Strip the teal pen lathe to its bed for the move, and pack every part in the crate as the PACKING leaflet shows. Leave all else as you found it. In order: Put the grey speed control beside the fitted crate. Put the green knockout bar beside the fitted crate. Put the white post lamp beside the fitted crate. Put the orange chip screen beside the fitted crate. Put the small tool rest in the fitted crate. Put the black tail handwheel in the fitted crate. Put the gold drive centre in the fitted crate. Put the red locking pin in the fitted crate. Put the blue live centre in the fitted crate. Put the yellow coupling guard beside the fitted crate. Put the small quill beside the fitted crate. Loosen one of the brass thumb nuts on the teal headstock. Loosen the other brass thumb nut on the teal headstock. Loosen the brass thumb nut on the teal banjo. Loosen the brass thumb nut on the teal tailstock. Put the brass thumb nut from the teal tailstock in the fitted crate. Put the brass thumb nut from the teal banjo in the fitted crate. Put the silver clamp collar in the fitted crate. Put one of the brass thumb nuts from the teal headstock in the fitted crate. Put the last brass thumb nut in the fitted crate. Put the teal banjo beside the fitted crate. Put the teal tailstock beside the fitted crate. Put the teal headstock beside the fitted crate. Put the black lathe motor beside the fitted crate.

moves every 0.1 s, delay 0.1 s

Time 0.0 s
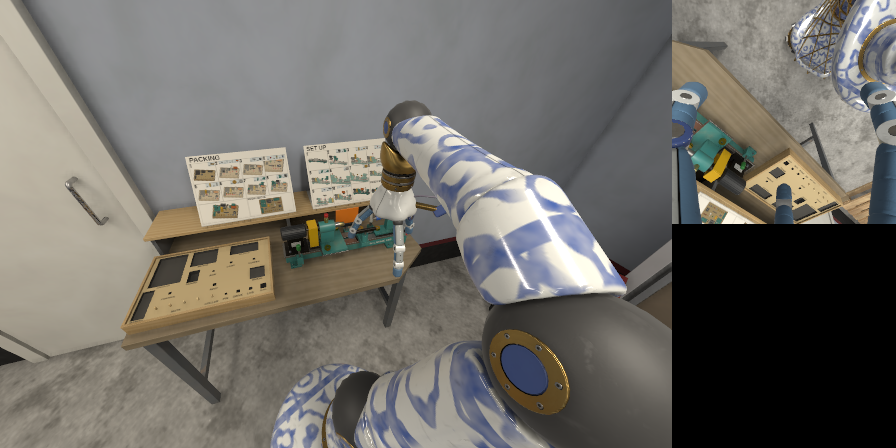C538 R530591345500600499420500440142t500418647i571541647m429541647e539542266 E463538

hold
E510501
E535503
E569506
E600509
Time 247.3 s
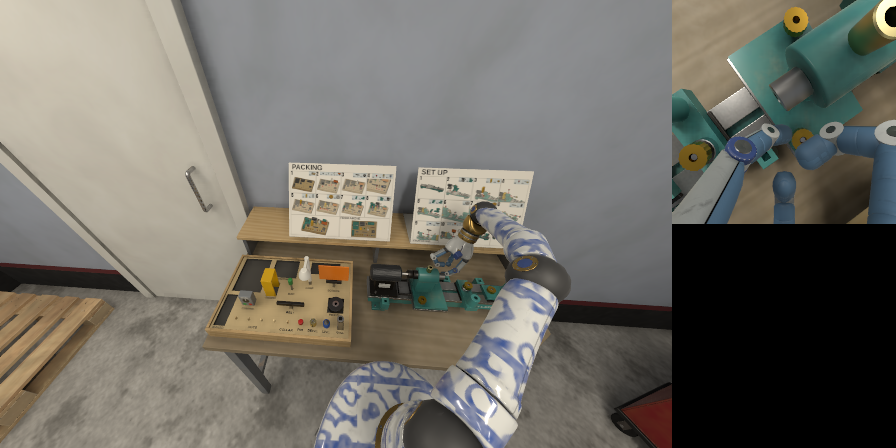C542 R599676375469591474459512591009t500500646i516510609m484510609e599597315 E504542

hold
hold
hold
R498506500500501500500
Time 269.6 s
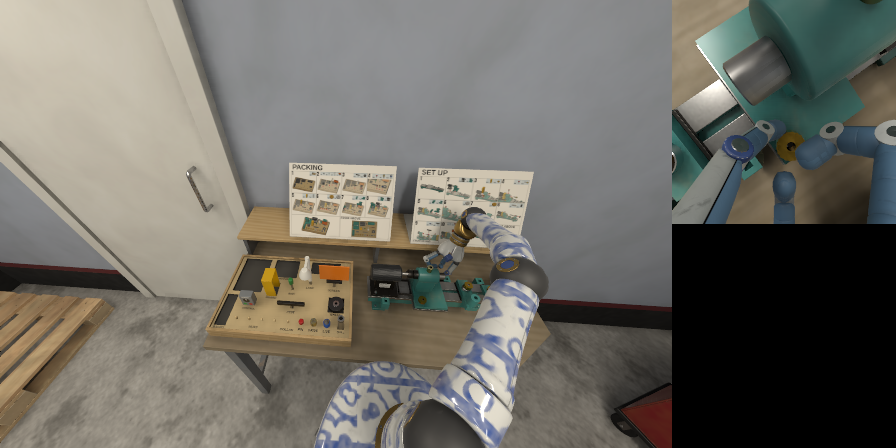C542 R598682380468591474460512591015t500492650i516510609m484510609e596605321 E504542

R507499486t500508496
R503495484t500506497
R500492492t500501500
R497489498
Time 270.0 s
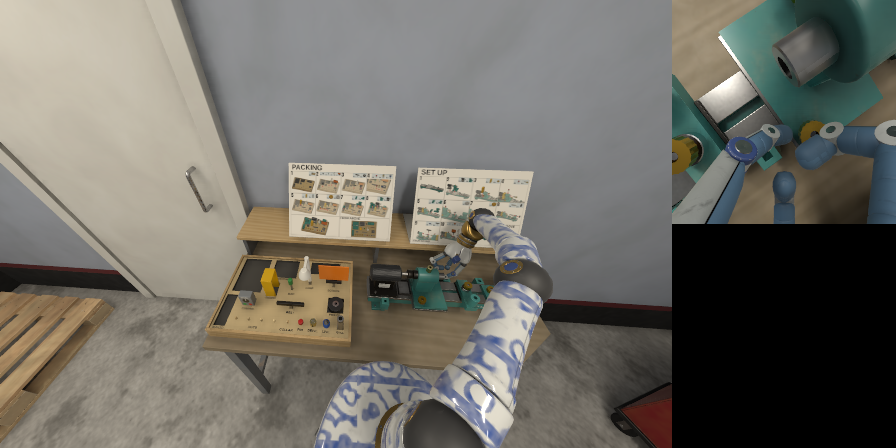C542 R602682377468591474460512591010t500501646i516510609m484510609e598603318 E504542

R496488499t500498501
R497491499
R499495500e501499497
R500497500e502502498
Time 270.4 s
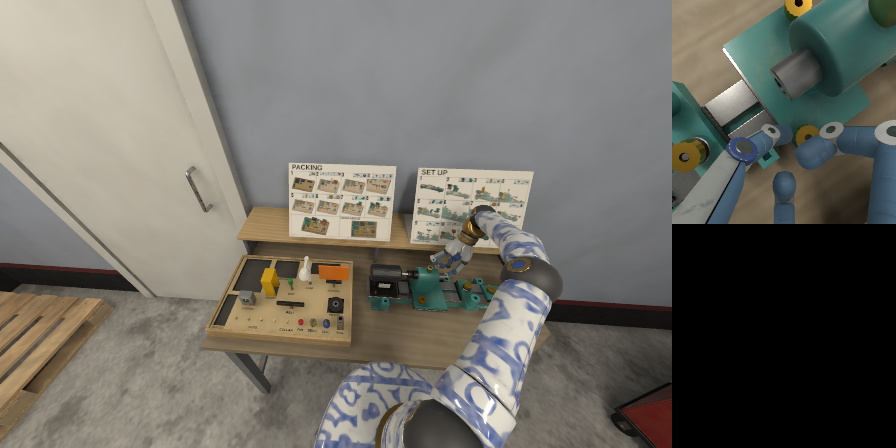C542 R601678376468591474460512591009t500500647i516510609m484510609e599599317 E504542

hold
hold
hold
R501499499499505498500
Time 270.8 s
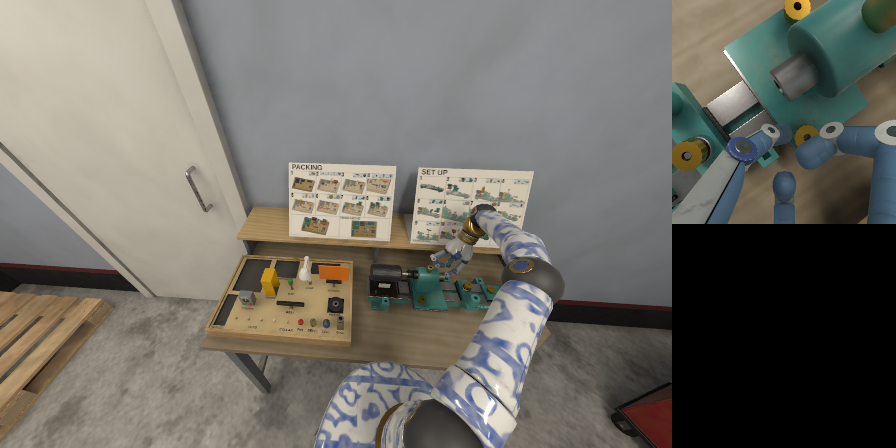C542 R601677376468591474460512591009t500500647i516510609m484510609e599599316 E504542

R502498497498511495500
R504497495496518491500
R506496494495524488500
R506495494494528486500
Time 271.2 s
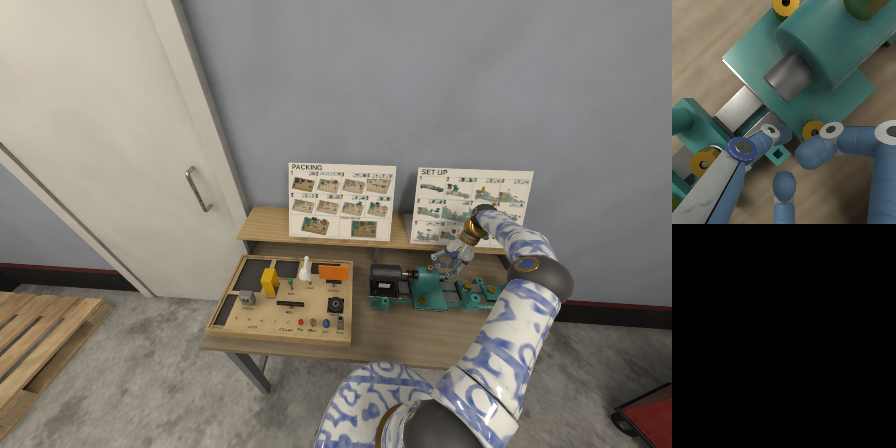C542 R602676374473593476486520597009t500500647i516510609m484510609e599593314 E504542

R507495493494529486500
R506495493495530486500
R506495493496530487500
R507494493496530487500
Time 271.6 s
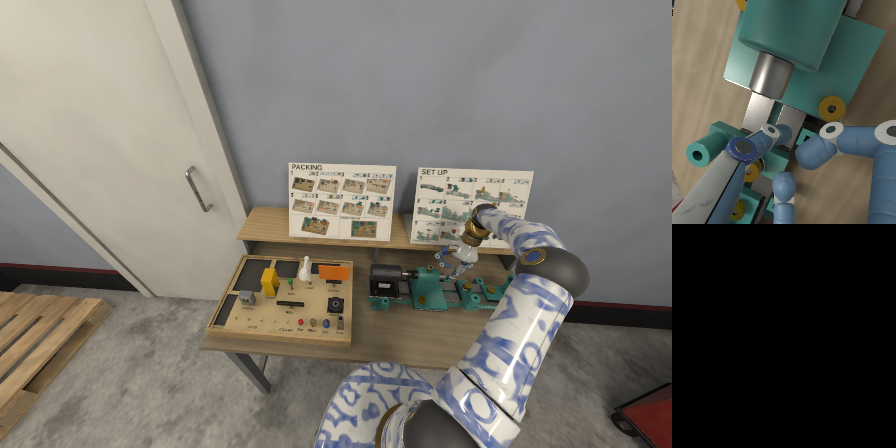C542 R606674371483596479533526591009t500500647i516510609m484510609e596584311 E504542

R507495494497530487500e493483495
R507495494498530486500e492482495
R507495493499530487500e490482496
R506495493500531487500e488482496
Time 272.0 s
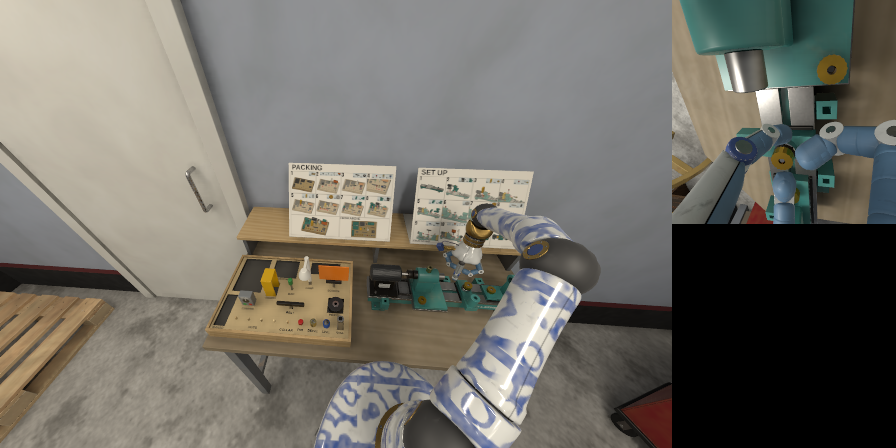C542 R609673369492598480569519570009t500500647i516510609m484510609e594579310 E504542

R506495493500531487500
R507495493501531487500
R506496493502529488500
R505497494502526490500
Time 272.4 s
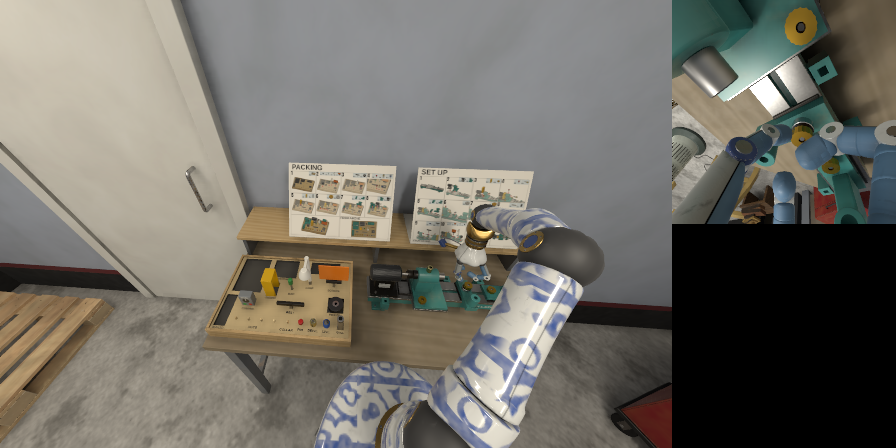C542 R612671366503598483595503532009t500500647i516510609m484510609e588571309 E504542

R505498495502521492500
R504503497501514494500
R502508498500509496500
R500507499
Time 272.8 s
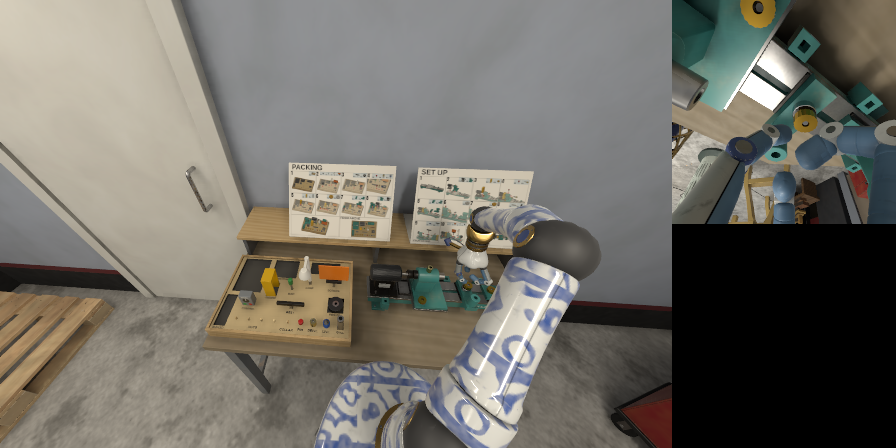C542 R614671364509598484600492505009t500500647i516510609m484510609e584568309 E504542

hold
hold
hold
R500505505501500499500
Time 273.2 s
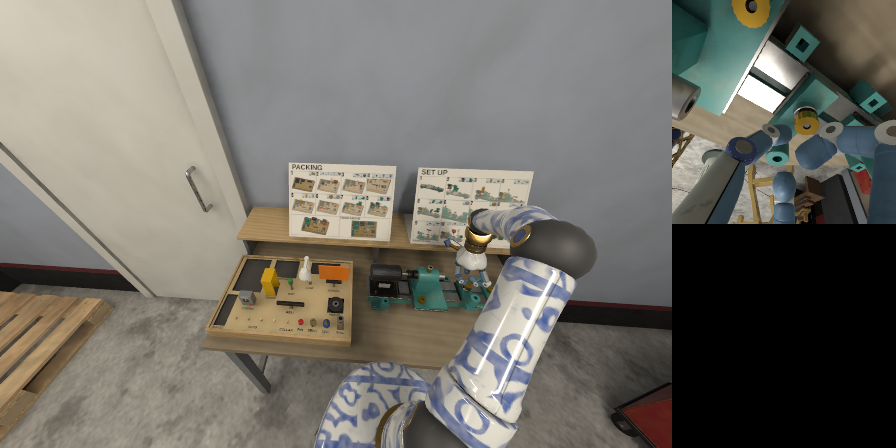C542 R614672364509598483600491503009t500500647i516510609m484510609e584568309 E504542

R499510508
R500512511
R502511511
R505509510
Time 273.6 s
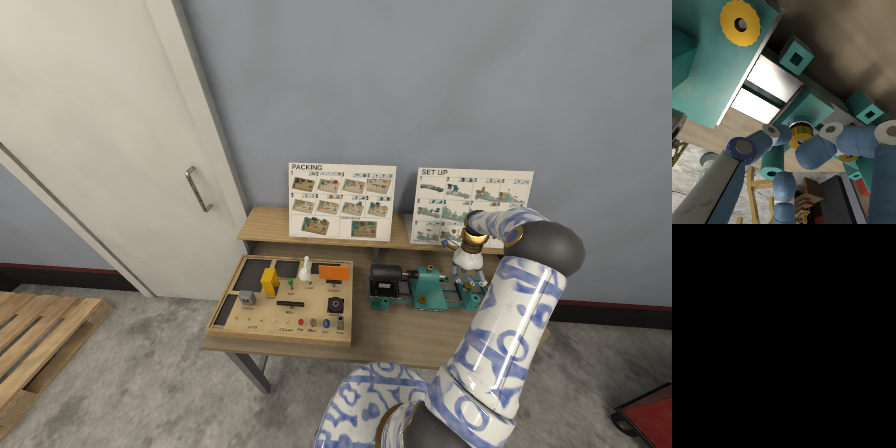C542 R614677368510598484599490503009t500500647i516510609m484510609e584572313 E504542

R506506509
R506503507
R506501504
hold
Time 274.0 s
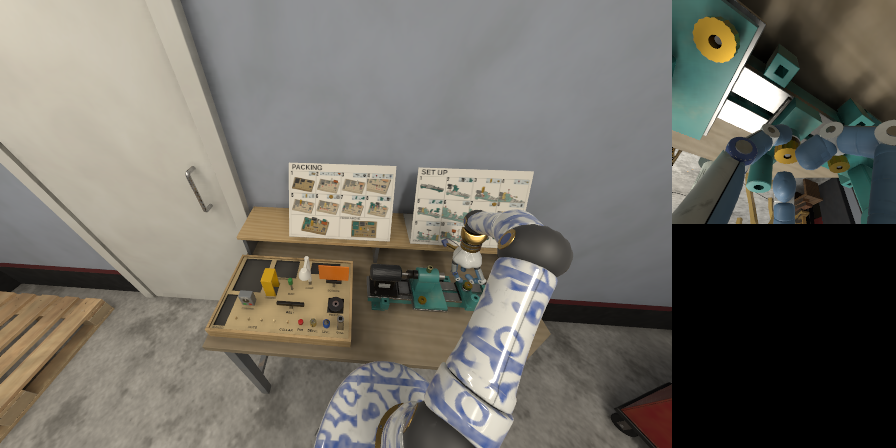C542 R616679371510598484599490503009t500500647i516510609m484510609e585576315 E504542

R501500500
hold
R500500500
hold
R504500498
R507500496
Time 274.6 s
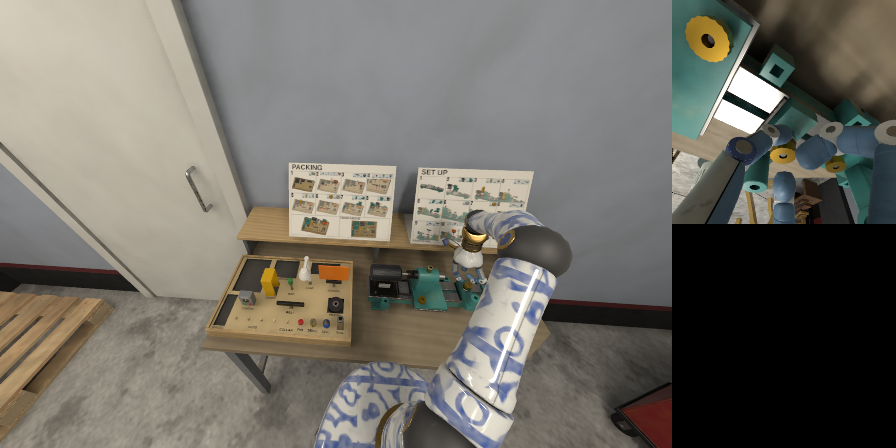C542 R618679371510598484599490503009t500500647i516510609m484510609e586576315 E504542

R504500489
R498500482e503488487
R500499477
R504500475
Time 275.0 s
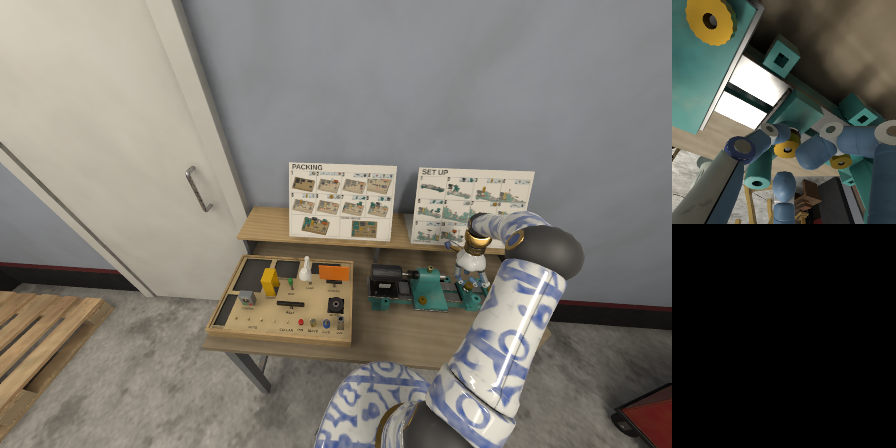C542 R617679366510598485599490503011t500497648i516510609m484510609e587574312 E504542

R498501485
R486501500
R485499516t500506497
R494499525t500502499
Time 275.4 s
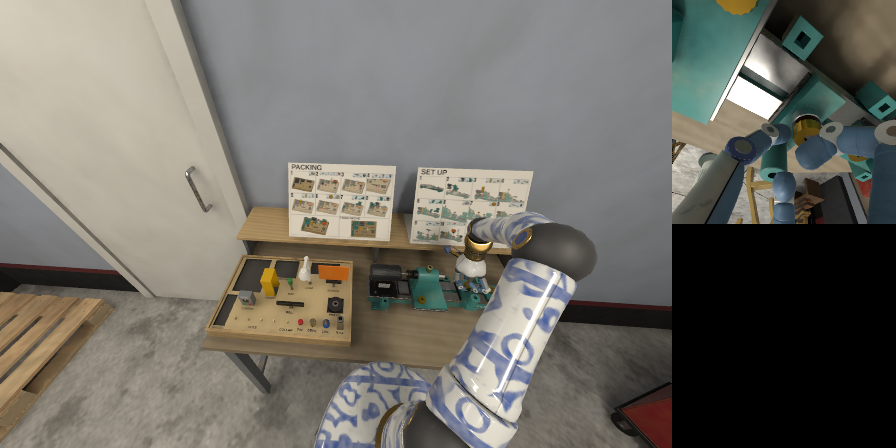C542 R614679363510598484599490503010t500499647i516510609m484510609e586570310 E504542

R510500521
R518500510t500499501
R512499495
R502499484
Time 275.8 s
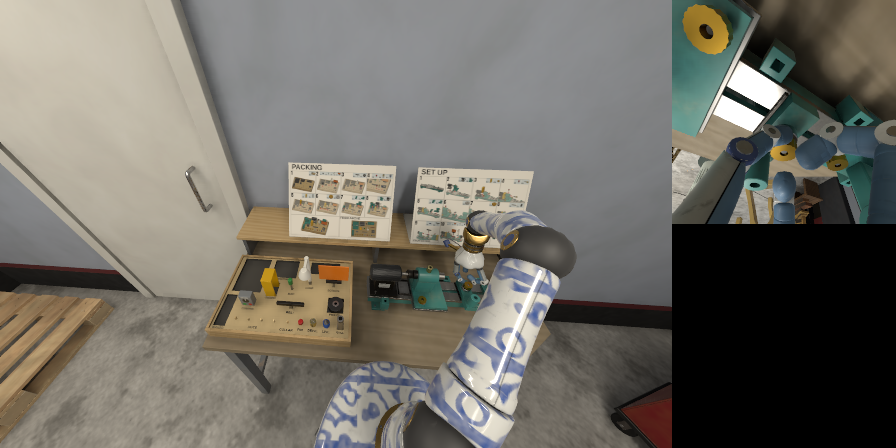C542 R618679369510598484600491503009t500500647i516510609m484510609e586576314 E504542

R501500477
R504501475
R497501485500500500500t500506497
R486500499
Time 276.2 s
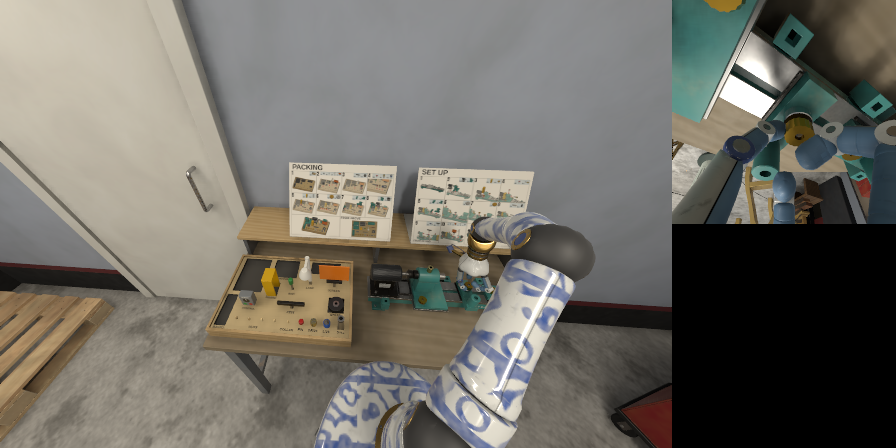C542 R618679362510598484599491503013t500495649i516510609m484510609e586571311 E504542

R485499515t500506496e497505507
R495500525t500501499
R510500522
R518500510
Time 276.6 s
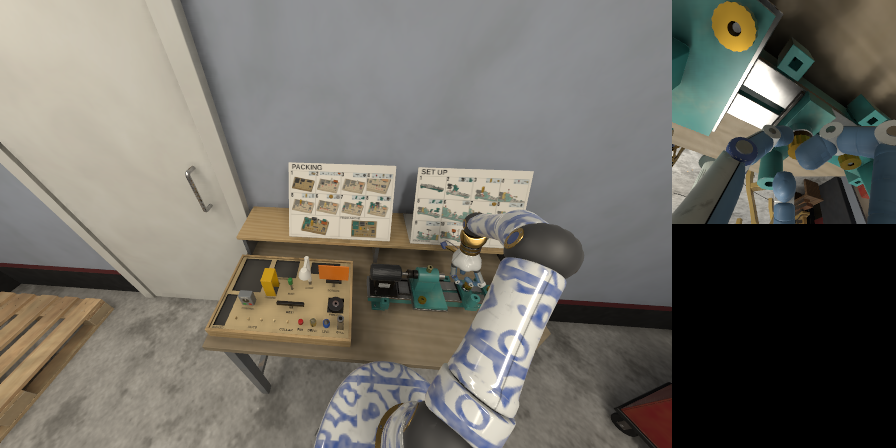C542 R614679369510598484599491503010t500501646i516510609m484510609e585573312 E504542

R512499494t500499501
R502500483
R501500477
R504500475
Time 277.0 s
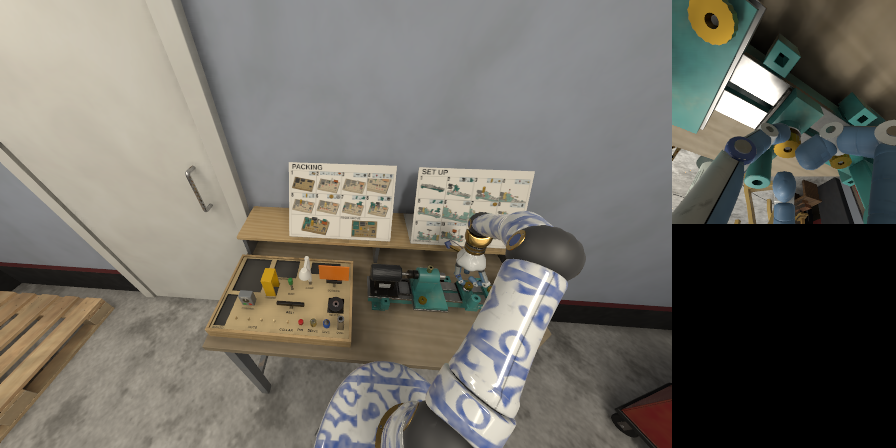C542 R618678366510598485600491504011t500497648i516510609m484510609e587574312 E504542

R497500485
R486501499t500507497
R485500516t500506497
R494499525t500502499
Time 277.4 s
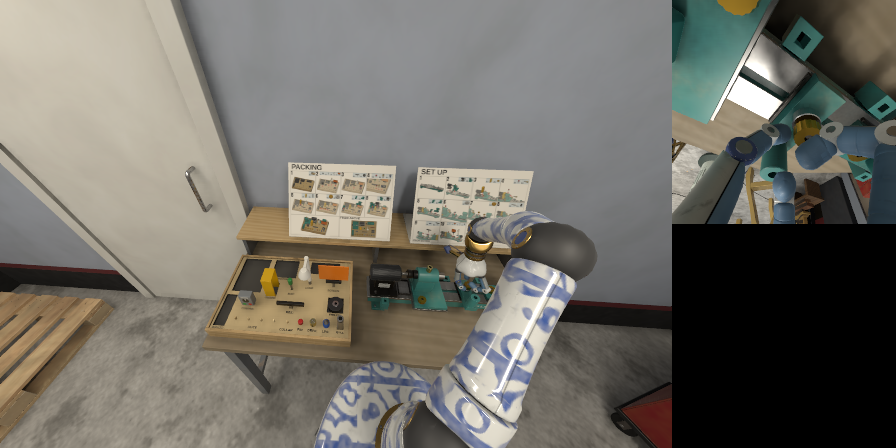C542 R614678363510598484599490503009t500500647i516510609m484510609e585570310 E504542

R509500521t500499500
R518500510t500499500
R513499495
R502500483e504490489
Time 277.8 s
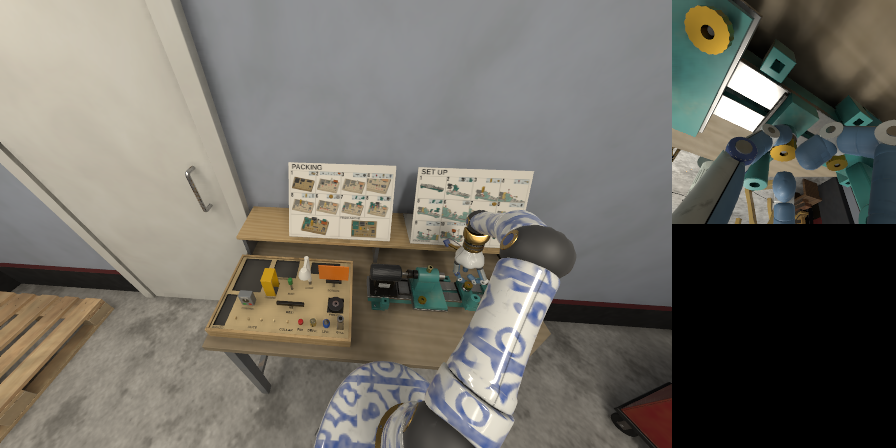C542 R618678369510598484600491503009t500500646i516510609m484510609e586575314 E504542

R500500477e504486486
R504500475
R498500485t500505498
R486501499
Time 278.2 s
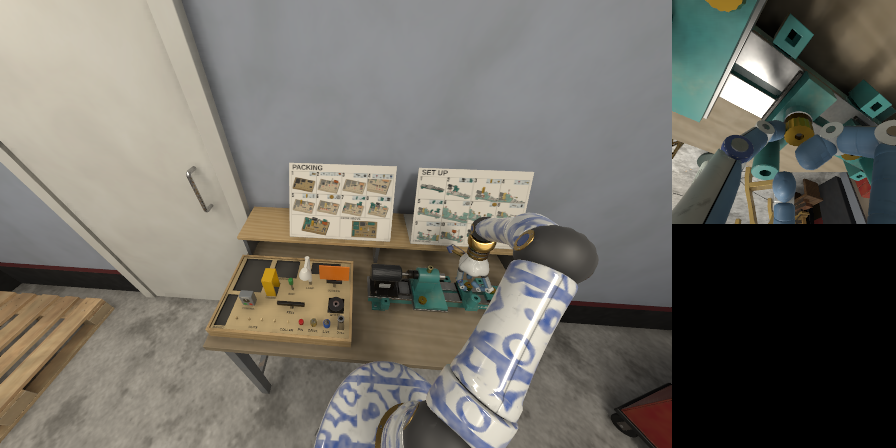C542 R618679362510598485600491503013t500495649i516510609m484510609e587571310 E504542

R485500515t500506497
R494499525t500502499
R509500522
R518500510t500499501
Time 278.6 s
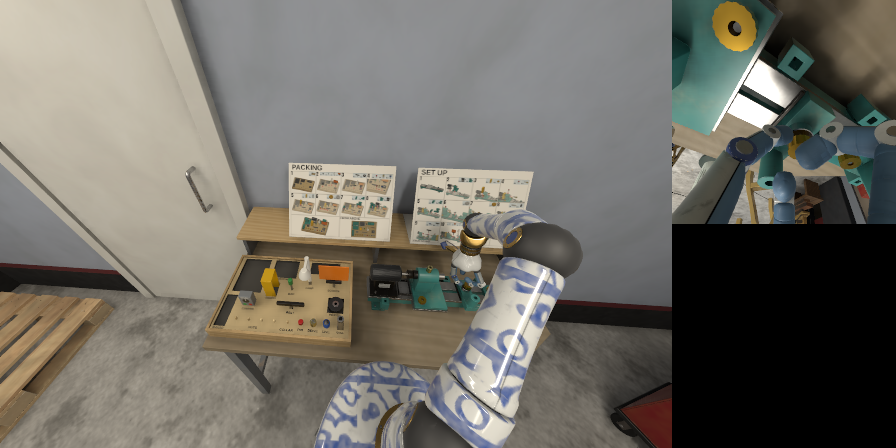C542 R614679368510598484599491503010t500501646i516510609m484510609e585573313 E504542

R513499494
R502499483
R500500477
R504501475
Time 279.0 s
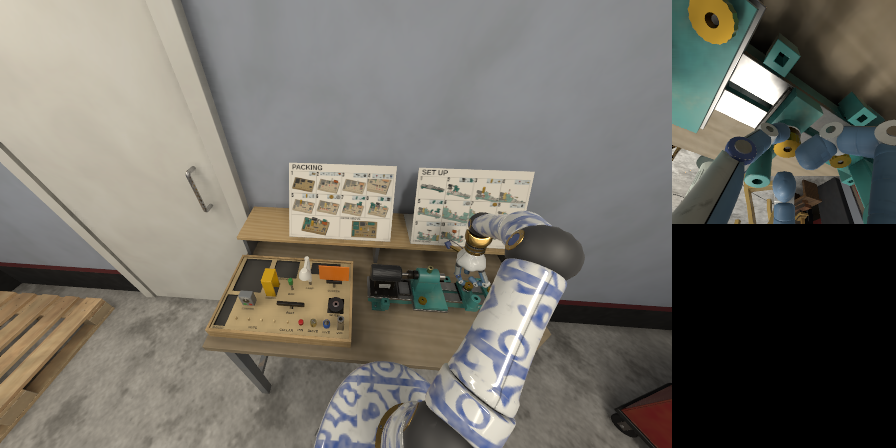C542 R618678365510598485599491504013t500495649i516510609m484510609e587572311 E504542

R497501485t500506497
R486500499e496496499
R485499516t500507496
R495499525t500501499
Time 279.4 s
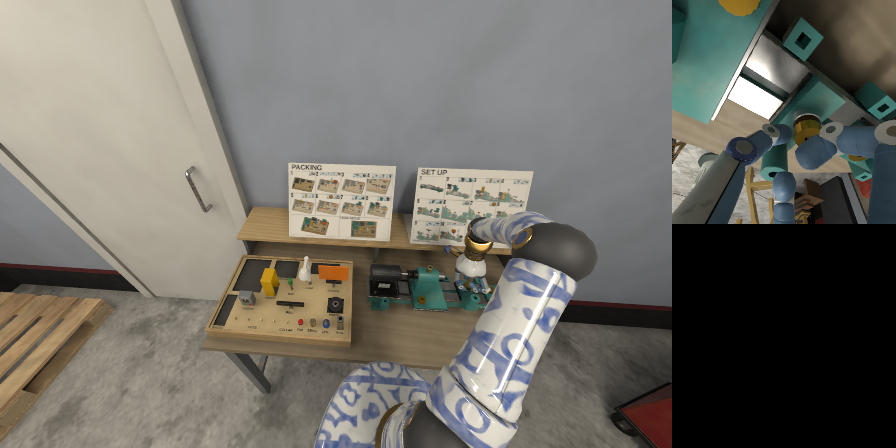C542 R614678363510598484599490503009t500500647i516510609m484510609e585570310 E504542

R509500521t500499500
R518500510t500498501
R513500495
R502500484
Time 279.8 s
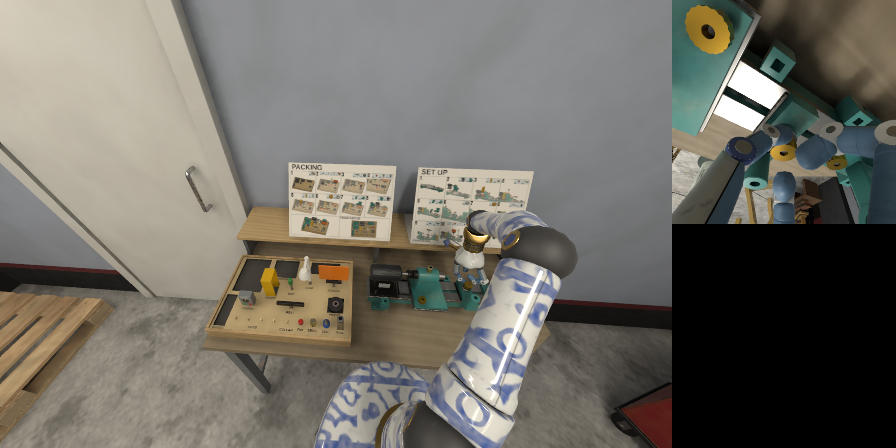C542 R618678370510598484600491503009t500500646i516510609m484510609e586576314 E504542

R500500477
R504500474
R497500484
R486500500
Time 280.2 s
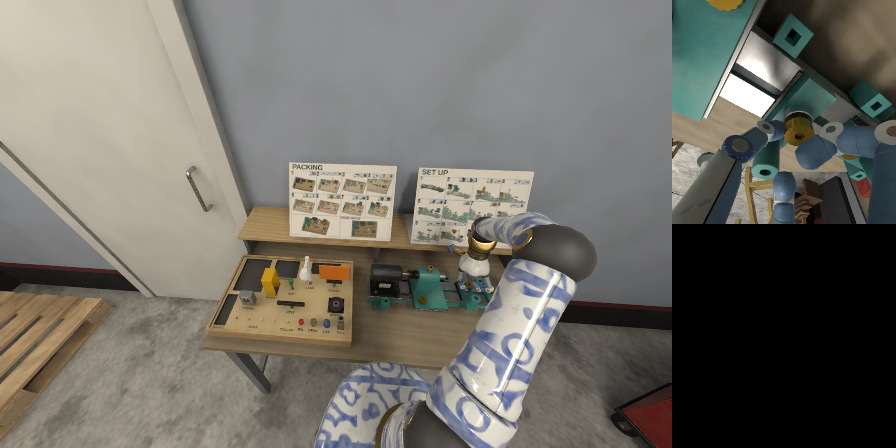C542 R618678362510598485600491503013t500495649i516510609m484510609e586571310 E504542

R485500516t500506497
R494500525t500502499e500514513
R509500521
R518500510t500499501
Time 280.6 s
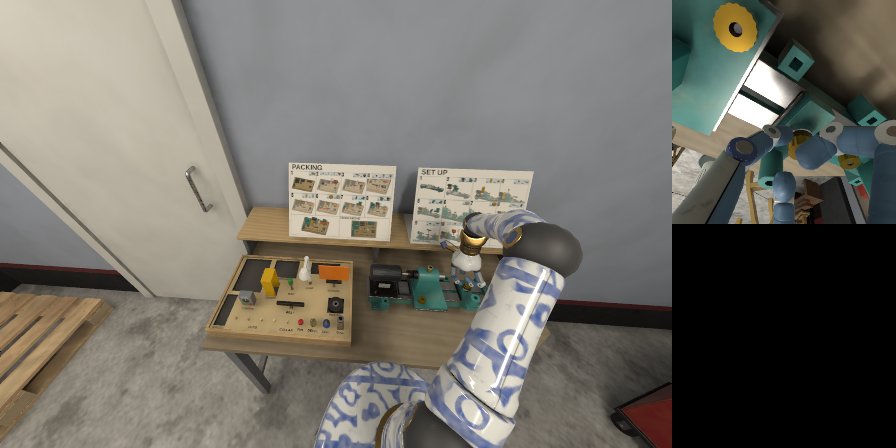C542 R614678369510598484599491503010t500501646i516510609m484510609e585573313 E504542

R513500494
R503500484
R501499477
R504500474
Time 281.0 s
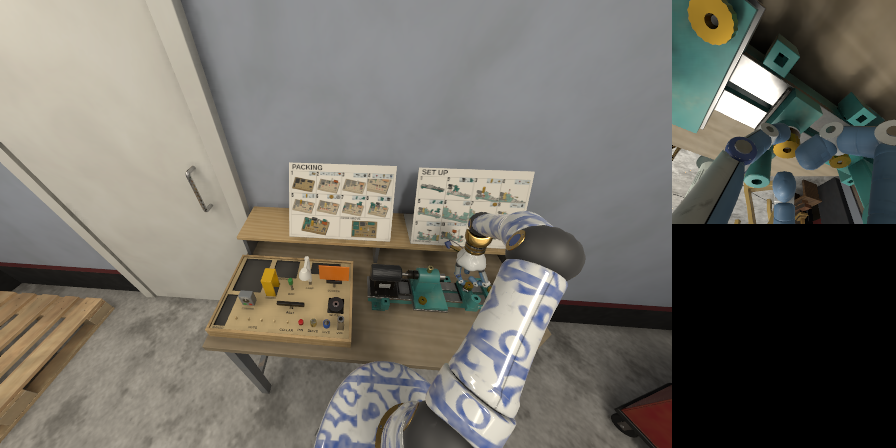C542 R618678366510598485600491504011t500497649i516510609m484510609e587574312 E504542

R497500484t500506497
R486501500
R485500516t500506496
R494499525t500502499
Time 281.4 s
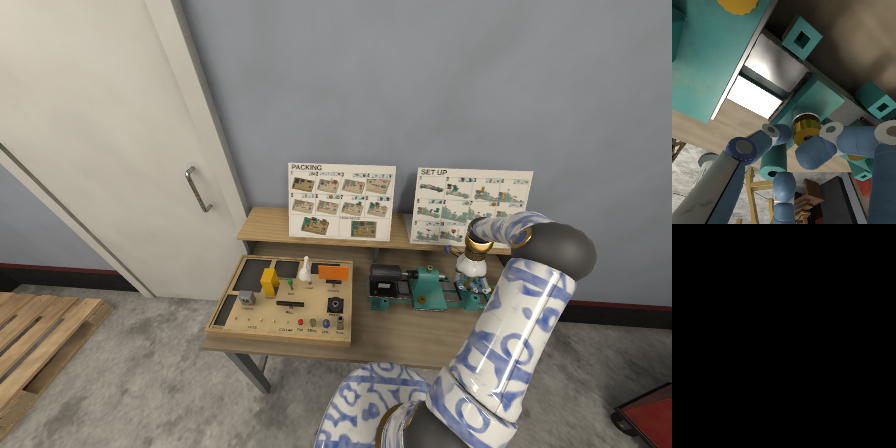C542 R614678363510598484599490503009t500500647i516510609m484510609e585570310 E504542

R509500521t500499500
R518500510
R512499495t500499501e508502495
R502499484
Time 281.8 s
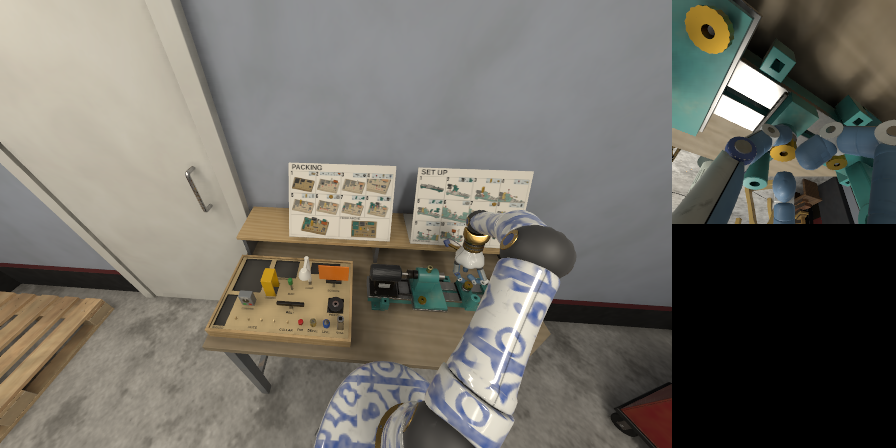C542 R618678369510598484600491503009t500500646i516510609m484510609e586576314 E504542

R501500477
R504501475
R497501484t500506497
R486500499
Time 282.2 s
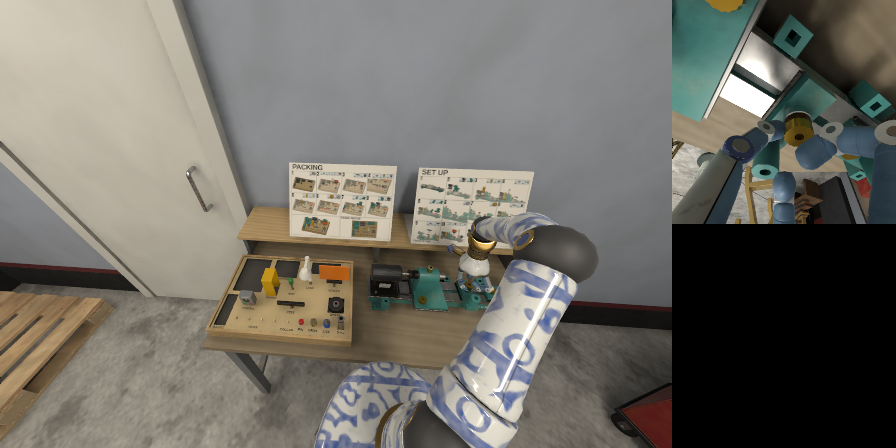C542 R618678362510598485600491503013t500495649i516510609m484510609e587571310 E504542

R485499516t500506497
R492499525t500501499
R499501519
Rt500499501
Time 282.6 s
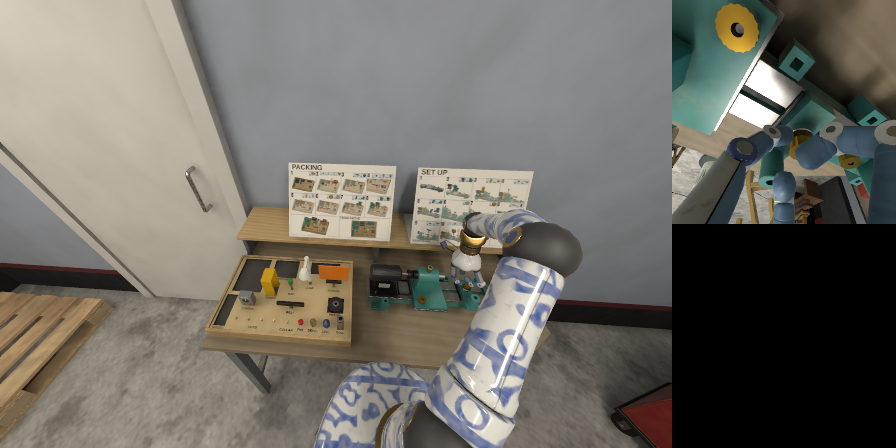C542 R613678368510598484599491503010t500501646i516510609m484510609e584572312 E504542

hold
hold
R511499502
R519499503
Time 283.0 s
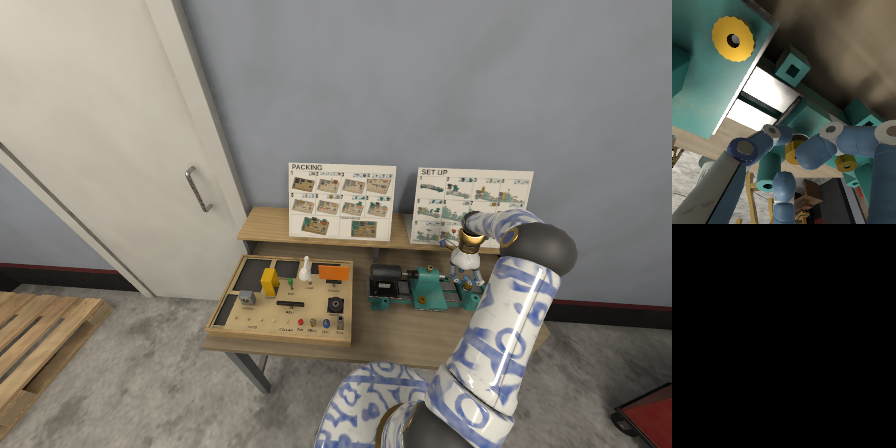C542 R615678369510598484599490503009t500500647i516510609m484510609e585574314 E504542

R513500494
R502500484
R501499478e503487486
R504500475
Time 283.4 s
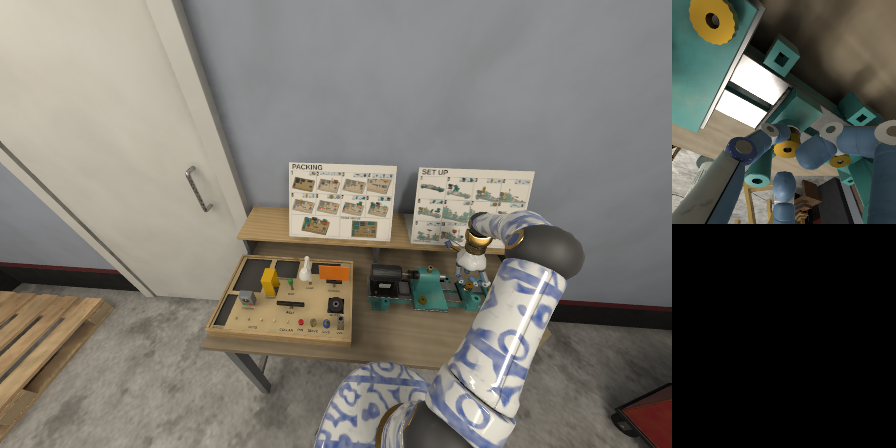C542 R618678366510598485599491504011t500497649i516510609m484510609e587573312 E504542

R497501484
R486501499t500507496
R485500516t500506496
R494499525t500501499
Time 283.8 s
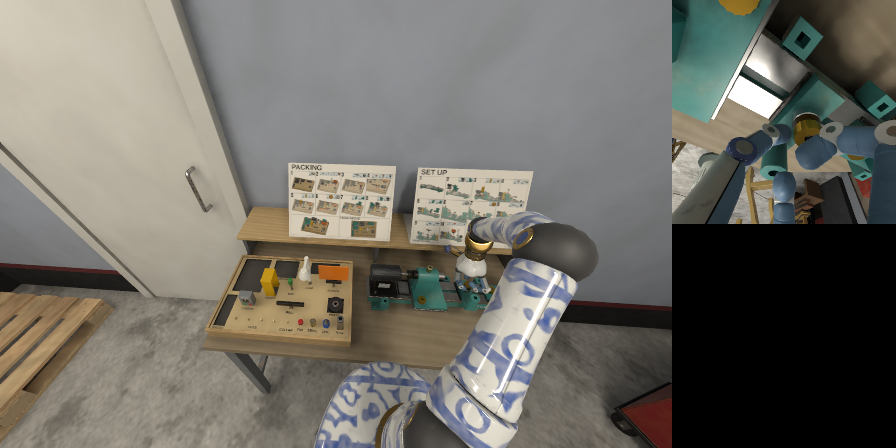C542 R614678363510598484599490503009t500500647i516510609m484510609e586570309 E504542

R510500521
R518500510
R512500495
R502500483
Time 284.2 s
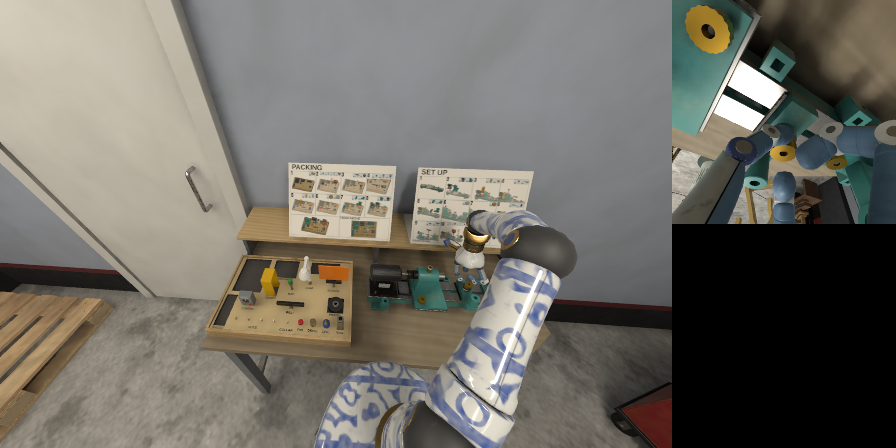C542 R618678370510598484600491503010t500501646i516510609m484510609e586576314 E504542

R501499477
R504500475
R497501484t500505498e501492491
R486501499
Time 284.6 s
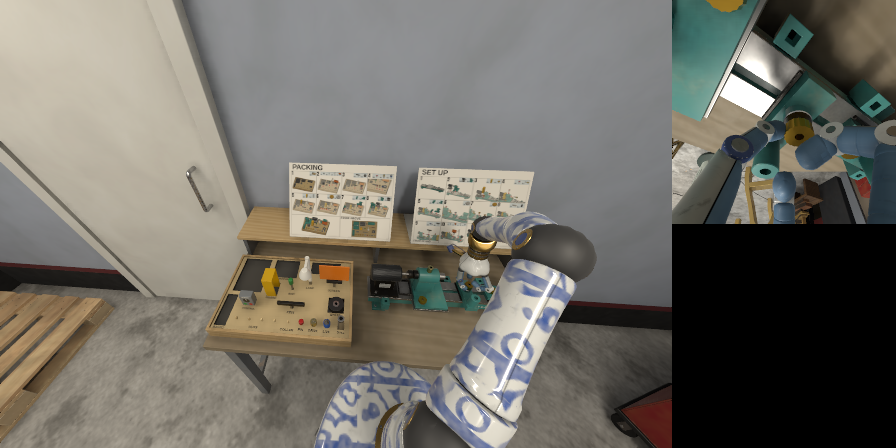C542 R618678362510598485600491503013t500495649i516510609m484510609e586571310 E504542

R485500516t500506497
R494499525t500502499
R510500521
R519499510t500499501
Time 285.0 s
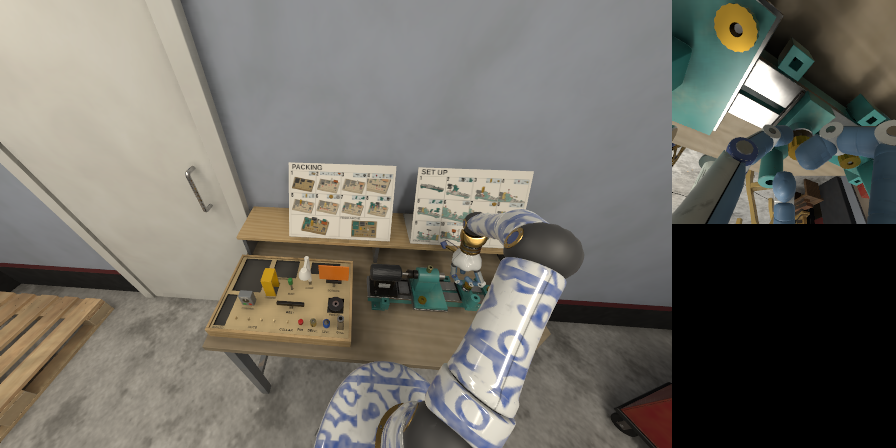C542 R614678368510598484599491503010t500501646i516510609m484510609e585572312 E504542

R513499494
R502500483
R500500477
R504500475
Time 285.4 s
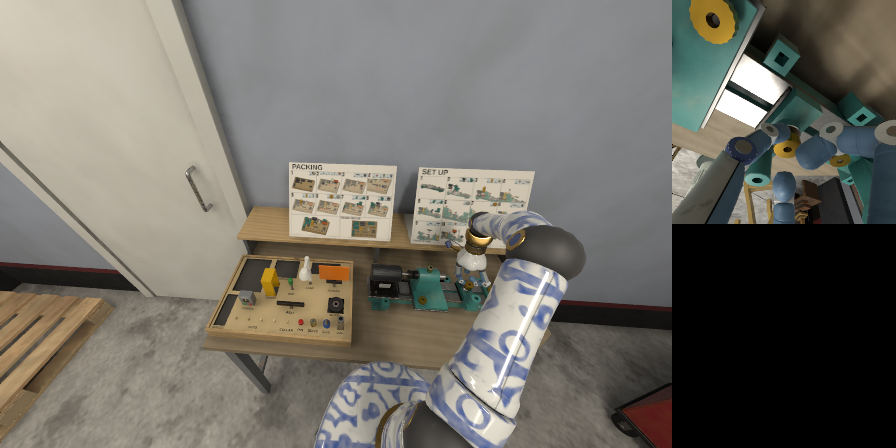C542 R618678366510598485600491504011t500497649i516510609m484510609e587574312 E504542

R497501485t500506497
R486501499
R485500515t500507496
R494499525t500502499e500514513
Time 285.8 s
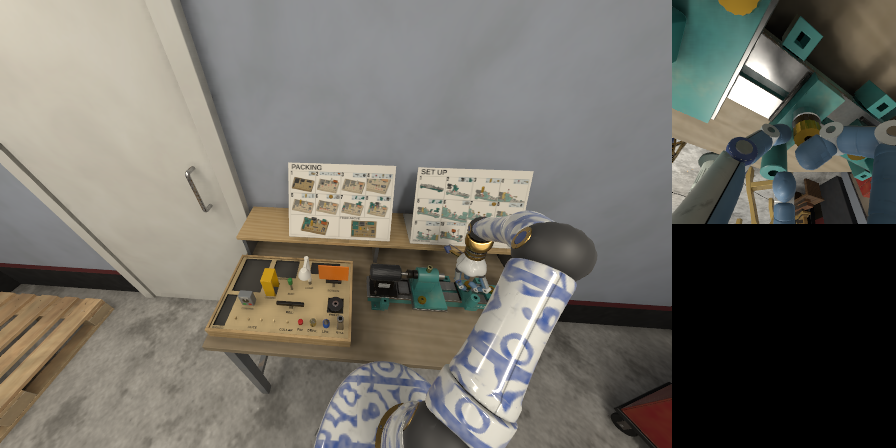C542 R614678363510598484599490503009t500500647i516510609m484510609e585570310 E504542

R509500522t500499500
R518500510
R513499494
R503499484
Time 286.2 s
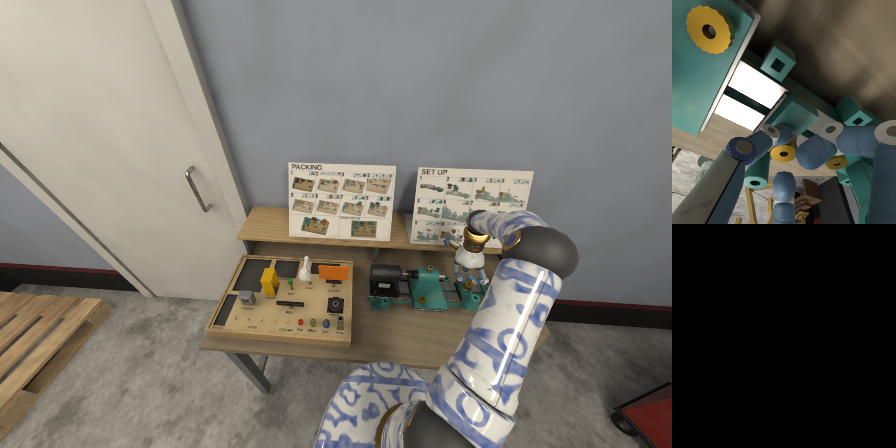C542 R618678369510598484600491503009t500500646i516510609m484510609e586576314 E504542

R501500478
R504500475t500503499
R497500484t500505498
R486501498
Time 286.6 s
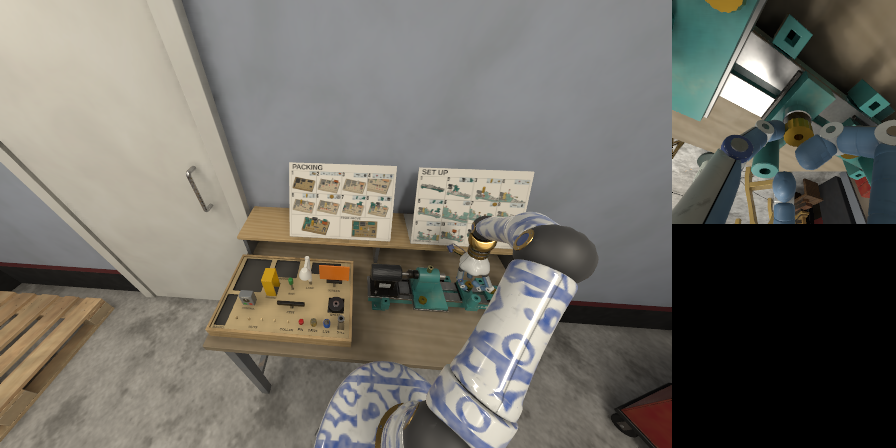C542 R618678362510598485600491503013t500494649i516510609m484510609e587571310 E504542

R485500515t500507497
R494499526t500502499
R509500522
R518500510
